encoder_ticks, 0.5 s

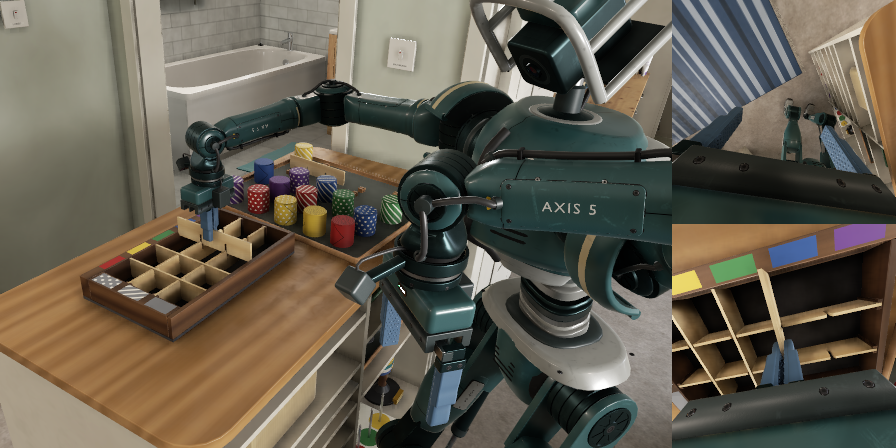R joints 84 60 -91 80 -92 83 68, 508 -404 75, 0 0 -100, -74 -67 0, 3. L joints -28 128 38 119 121 -78 47, 370 259 252, 0 0 -100, 0 -100 0, 110. Torso joints 427. Base. Camera 609 661 659, -30 -84 -46, -95 31 6
2999,2729,1008,2955,1001,2988,2823,3,1732,3506,2485,3406,3429,1161,2588,110,427,0,0,2048

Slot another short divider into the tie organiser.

2956,2717,1000,2936,988,2939,2819,0,1733,3506,2485,3406,3429,1161,2588,110,427,0,0,2048
